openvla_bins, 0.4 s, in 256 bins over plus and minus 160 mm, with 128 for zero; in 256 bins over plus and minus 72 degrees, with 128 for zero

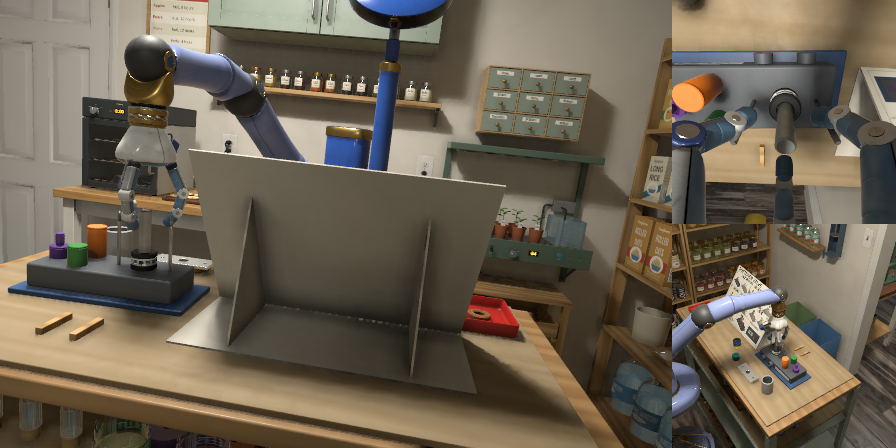R -318 -11 779, -11 98 18, 81 19 -56, 56, tips 0 -37 147, 31 18 147, -31 18 147. Base. Camera 313, 11 -98 -18

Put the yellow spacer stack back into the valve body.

150 106 131 128 128 128 101 128 128 128 128 128 128 128 128 128 128 128 128
